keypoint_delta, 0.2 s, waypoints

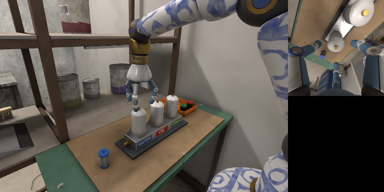R -12 249 536, 0 100 0, 76 0 -65, 84, tips 0 -49 146, 44 25 146, -43 25 146. Base. Camera 460, 1 38 92, 100 -3 0

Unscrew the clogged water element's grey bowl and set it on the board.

R500503500503499497497499503t500502500i498499500m502498500 B500500500
